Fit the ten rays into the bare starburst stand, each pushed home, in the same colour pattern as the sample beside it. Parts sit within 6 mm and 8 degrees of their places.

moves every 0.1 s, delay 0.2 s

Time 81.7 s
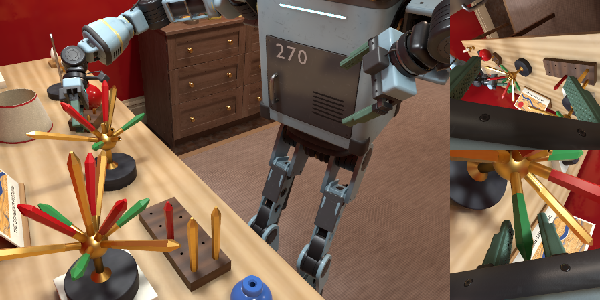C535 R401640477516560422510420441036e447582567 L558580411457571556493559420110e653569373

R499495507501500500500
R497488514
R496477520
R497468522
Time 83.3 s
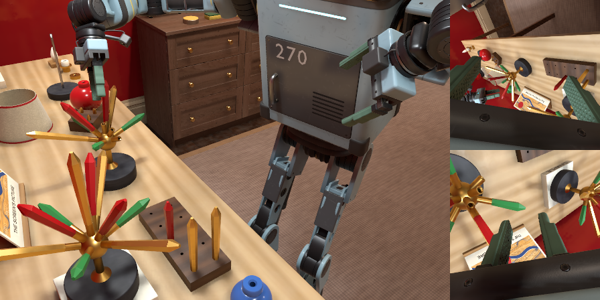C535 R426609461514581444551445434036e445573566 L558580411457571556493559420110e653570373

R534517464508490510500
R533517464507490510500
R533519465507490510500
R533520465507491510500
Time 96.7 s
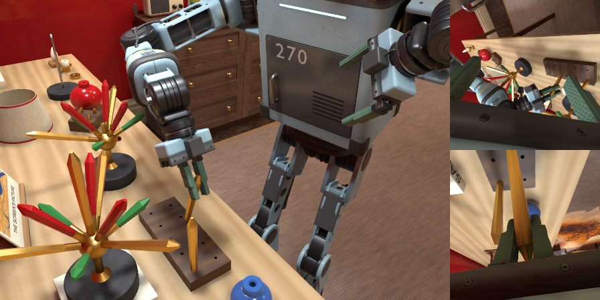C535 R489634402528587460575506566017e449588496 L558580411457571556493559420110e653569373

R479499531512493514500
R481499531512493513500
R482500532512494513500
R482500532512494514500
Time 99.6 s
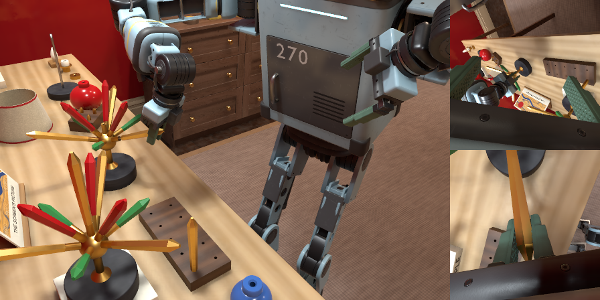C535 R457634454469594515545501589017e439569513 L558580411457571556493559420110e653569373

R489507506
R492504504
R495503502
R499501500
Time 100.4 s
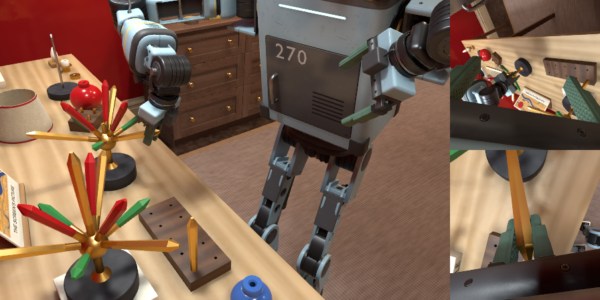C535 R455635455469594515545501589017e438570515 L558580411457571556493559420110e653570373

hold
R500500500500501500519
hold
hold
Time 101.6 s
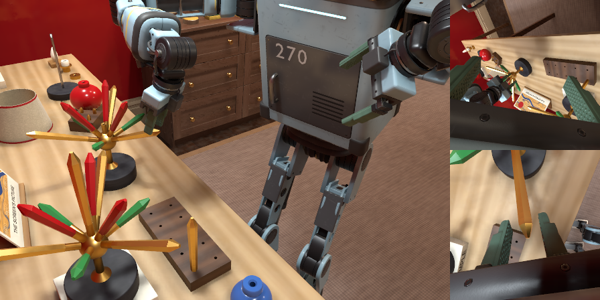C535 R459622453468594514543501590036e438565513 L558580411457571556493559420110e653569373

R509496487499481502500
R508500485499482502500
R508503484500482502500
R509504483500482501500
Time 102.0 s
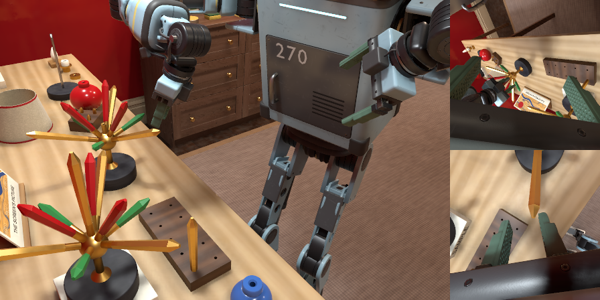C535 R463617448463593504519503598036e439560509 L558580411457571556493559420110e653569373

R510505482499482501500
R510506480499482502500
R510507479499481502500
R510507478499482502500
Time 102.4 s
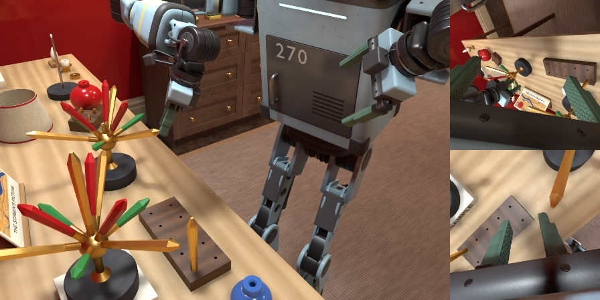C535 R467619440461592493492504600036e441561505 L558580411457571556493559420110e653569373

R511507477499482502500
R512507475499482502500
R512507473499482502500
R512508472499481502500e507500485
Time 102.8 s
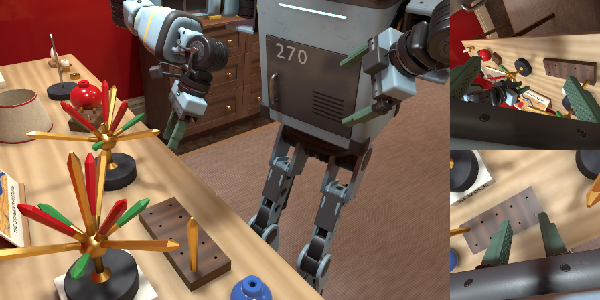C535 R471622430461590481464504593036e443562499 L558580411457571556493559420110e653569373

R512508471499481502500
R513507469499482502500
R514507468499482501500
R515507466499482501500
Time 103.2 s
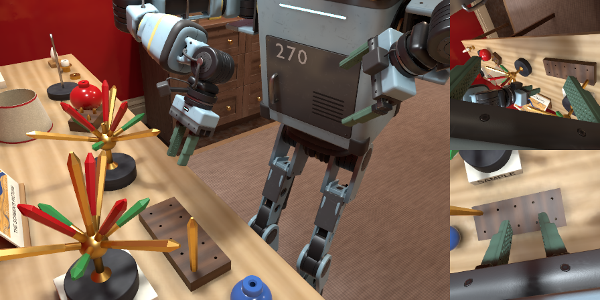C535 R477625418465589470440503580036e446562492 L558580411457571556493559420110e653569373

R515507464499482502500
R516507462499482502500
R517507459499482502500
R515505462499485501500
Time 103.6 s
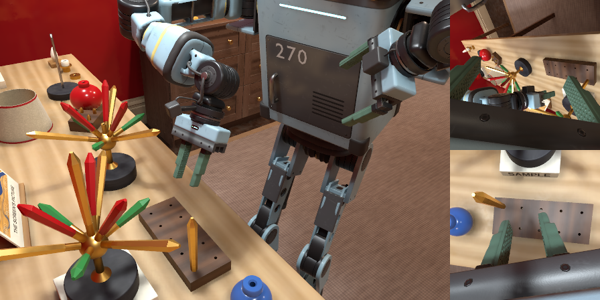C535 R483628402472588461421502561036e450564484 L558580411457571556493559420110e653569373

R511503470499490501500
R507502482499494501500
R503501493
R500500499
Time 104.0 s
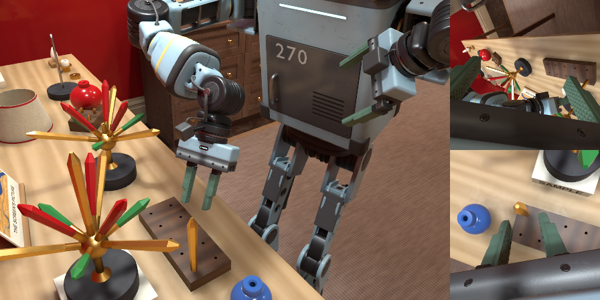C535 R488630387478587455410500544036e457566475 L558580411457571556493559420110e653569373

hold
hold
R497512494
R494524488
R493530485
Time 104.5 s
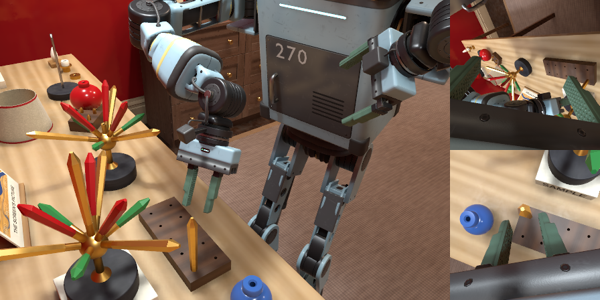C535 R489630387479586454410500543036e458567474 L558580411457571556493559420110e653569373

R493528485
R495522488
R497514493
R499506497
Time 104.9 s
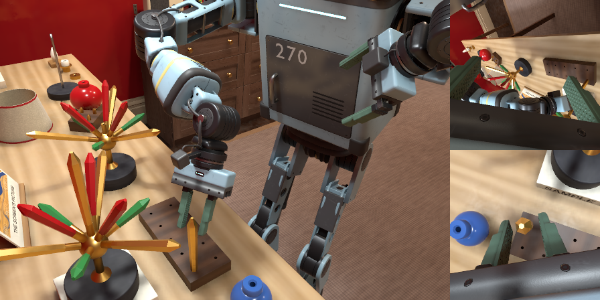C535 R486642381479587455410500543036e462574471 L558580411457571556493559420110e653569373

R499502499
Re500496499
hold
hold
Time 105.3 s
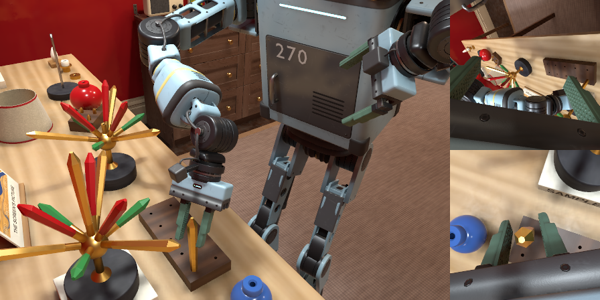C535 R485646379479586454410500543036e464576470 L558580411457571556493559420110e653569373

R500500501500500499464
R500500500
hold
hold
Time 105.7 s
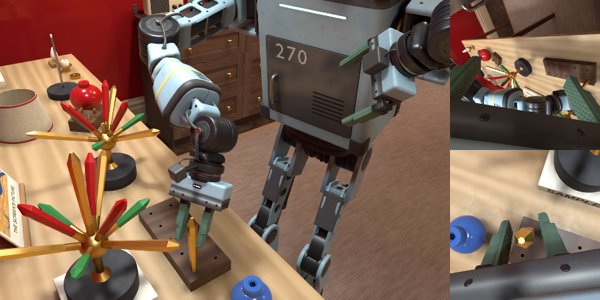C535 R485645379479586454410501543032e464575470 L558580411457571556493559420110e653569373

R500499500
R500491500500500501500
R499482501
R499474506
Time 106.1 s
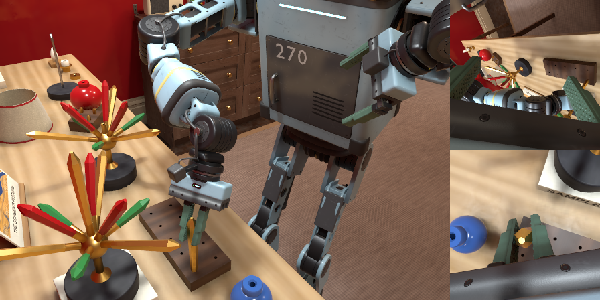C535 R485645379479587454410501543017e464575470 L558580411457571556493559420110e653569373

R498471513
R492472526
R485475537
R478477540
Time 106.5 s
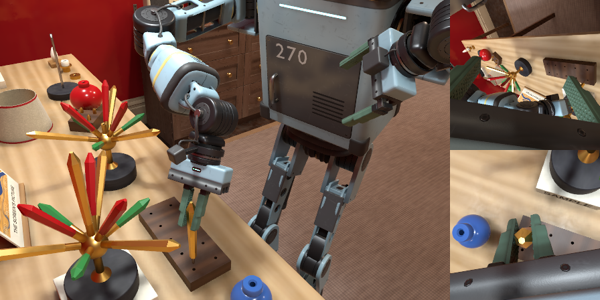C535 R485635381478586454410500543017e460570472 L558580411457571556493559420110e653569373

R474478540501501500500
R471480538501503500500e476483539
R470480537500506500500
R468481537500509500500
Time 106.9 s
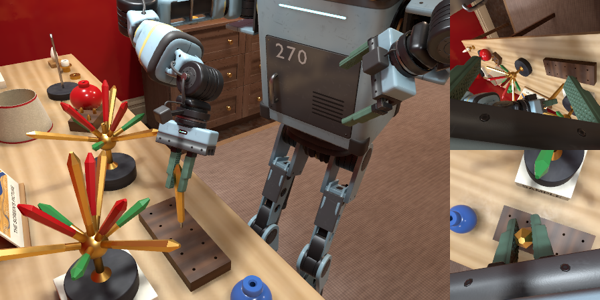C535 R476625398478586454410500544017e448563487 L558580411457571556493559420110e653569373

R466482537500511500500
R464483536501513500500
R464484536501514500500
R464484536500515500500
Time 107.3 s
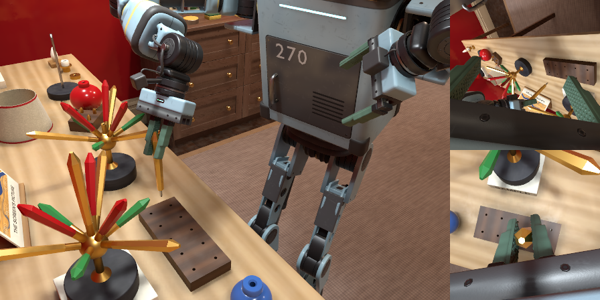C535 R463617414473586457416500554017e441557505 L558580411457571556493559420110e653569373

R464485536500515500500e495491536
R464485536501515500500
R464486537501514500500
R464487537500511500500
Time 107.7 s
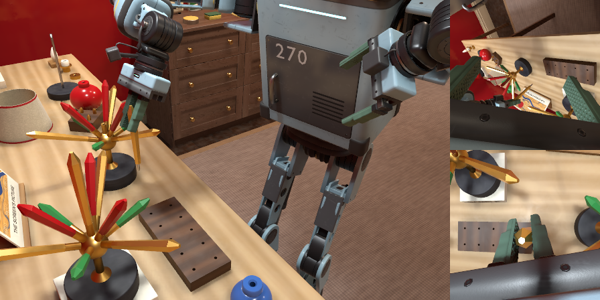C535 R447610430464586464430501571017e437554521 L558580411457571556493559420110e653569373

R465488537500509500500
R466488538500506500500
R468488538500503500500
R472489540
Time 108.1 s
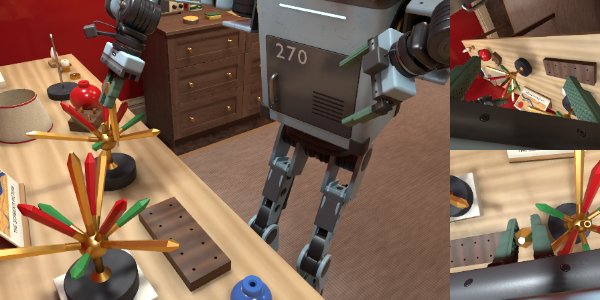C535 R432604447459587471443501582017e437553538 L558580411457571556493559420110e653569373

R476490541
R485493534
R494496523
R499498511
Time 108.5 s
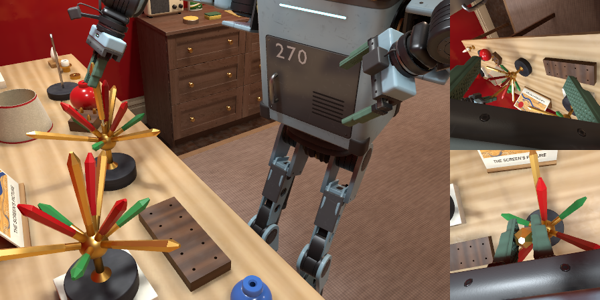C535 R420599464458586472445501584017e441555557 L558580411457571556493559420110e653569373

hold
hold
R499500499500501500500
hold
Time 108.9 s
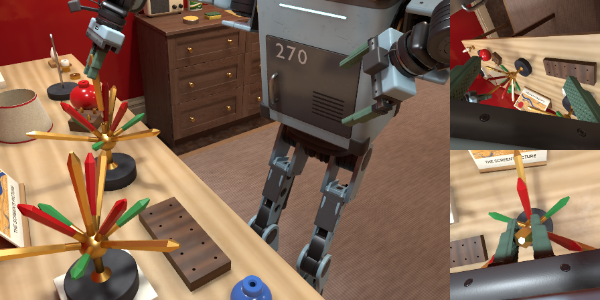C535 R418598471458586472445501584017e443557563 L558580411457571556493559420110e653569373

R500500500
R500501500
R500505500
R500509500
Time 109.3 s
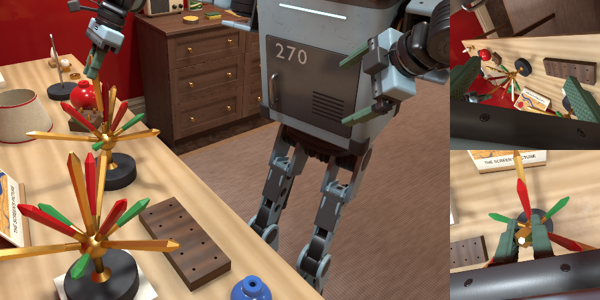C535 R418598471458586472446501584017e443556563 L558580411457571556493559420110e653569373

R500510500
R500509500
R500509500e500499499
R500509500e500498500
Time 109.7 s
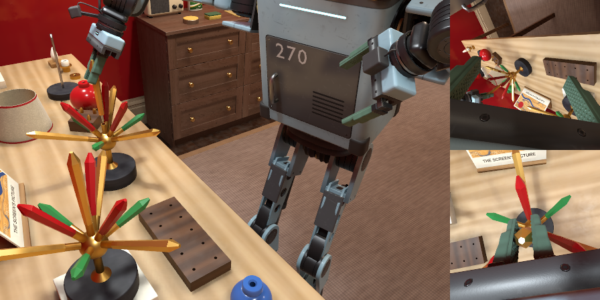C535 R418601471458586472446501584017e443557563 L558580411457571556493559420110e653569373

R500509500
R500510500
R500513500
R500515500501500500500
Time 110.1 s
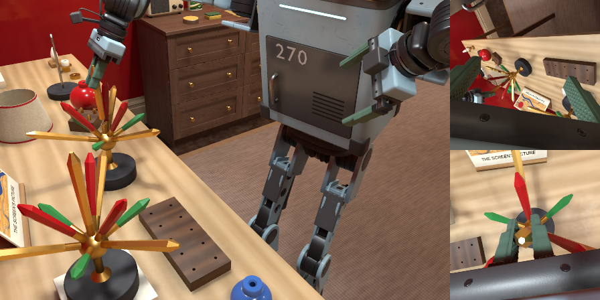C535 R418605471458586472446501584017e443557563 L558580411457571556493559420110e653570373

R500515500
R500514501
R500510501
hold
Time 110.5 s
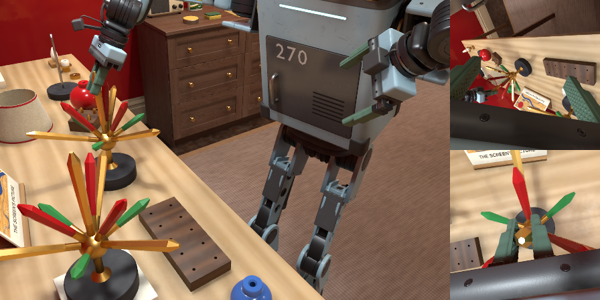C535 R418608470457586472446500584017e443558563 L558580411457571556493559420110e653570373

R499505501
R499501501
R500500501
hold
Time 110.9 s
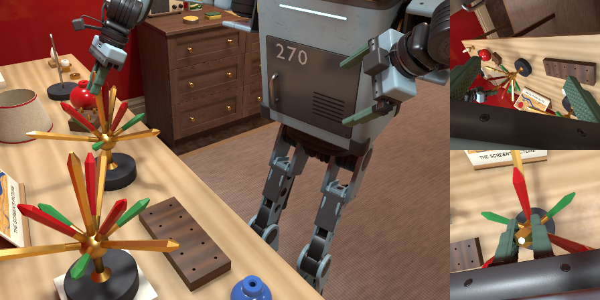C535 R418608470457586472446500584017e443558563 L558580411457571556493559420110e653570373

hold
hold
R500500501501500500540
R500500501501500500540
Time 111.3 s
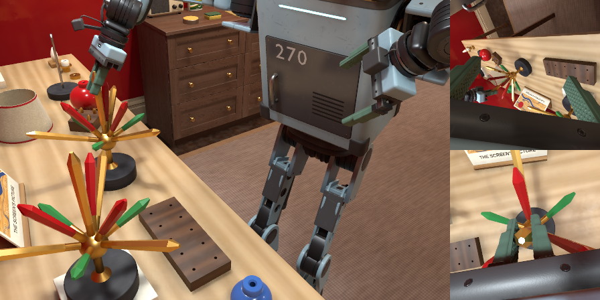C535 R418608470457586472446501584017e443558563 L558580411457571556493559420110e653570373

R500500501501500500540
R500500500500500500540
R500500499500500500532
hold
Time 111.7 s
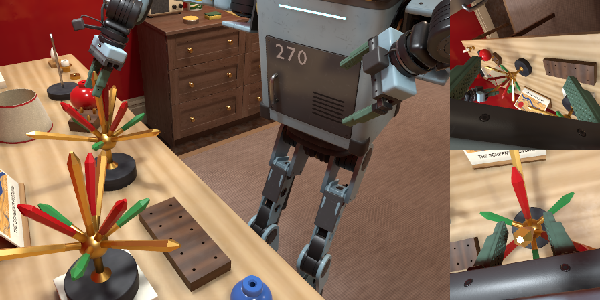C535 R418608471457586473446500584055e443558563 L558580411457571556493559420110e653570373

hold
hold
R501499500
R503494502
R507486505499500500500
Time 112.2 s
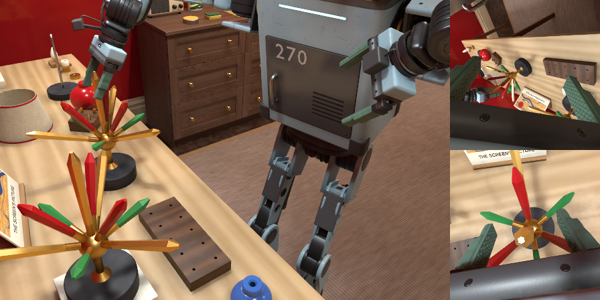C535 R418608471457586473446500584080e443558563 L558580411457571556493559420110e653570373

R512475508
R516466510
R514460509
R510458507
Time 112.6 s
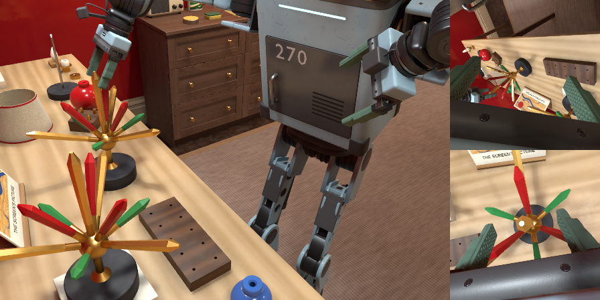C535 R422600473457586472446501584080e444557565 L558580411457571556493559420110e653570373

R507457504
R505458502
R502467502e500486495
R501479501e500491496
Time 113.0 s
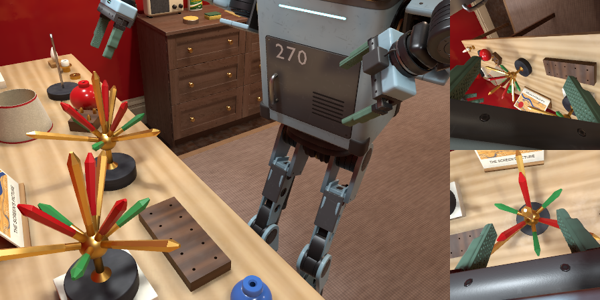C535 R426581476457586471446501584080e445554566 L558580411457571556493559420110e653570373

R500489500e500494498
R500498500e500498499
hold
hold
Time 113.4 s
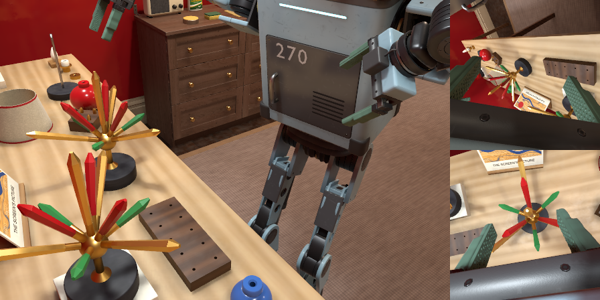C535 R427573476458586472446501584080e445550565 L558580411457571556493559420110e653569373

hold
hold
hold
hold
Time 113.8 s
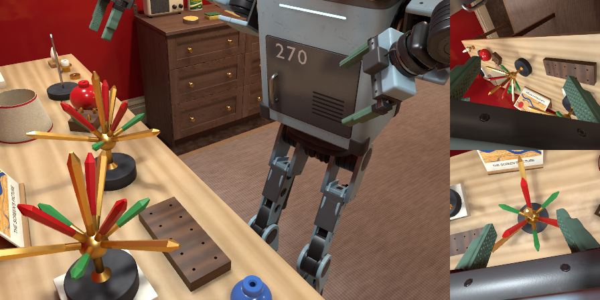C535 R427573476458586472446501584080e445550565 L558580411457571556493559420110e653569373

hold
hold
hold
hold
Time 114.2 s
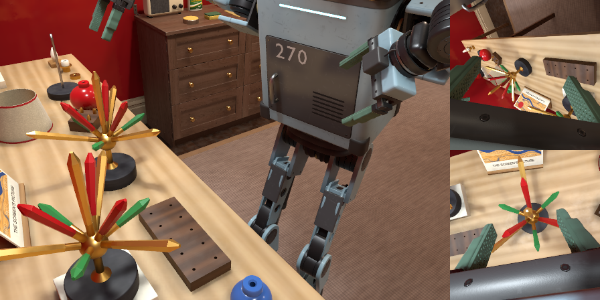C535 R427573476458586472446501584080e445550565 L558580411457571556493559420110e653569373

hold
hold
hold
hold
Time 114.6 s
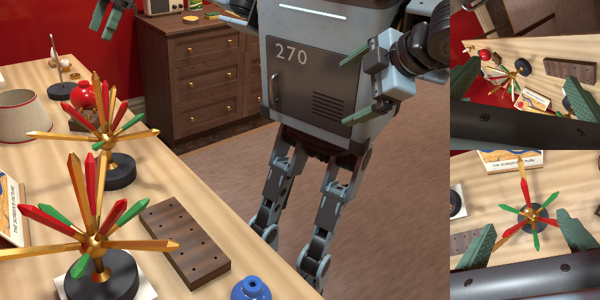C535 R427573476458586472446501584080e445550565 L558580411457571556493559420110e653569373

done
